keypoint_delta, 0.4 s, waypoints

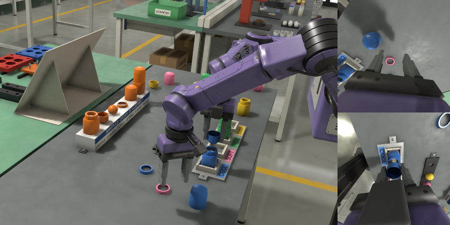R 187 565 1065, 0 100 0, -97 0 24, 39. L 66 594 871, 0 100 0, -93 0 -37, 53. Base. Camera 682, 4 42 90, 100 -9 0

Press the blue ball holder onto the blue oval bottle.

R500501501488501503512501497 L500500500 B500500500
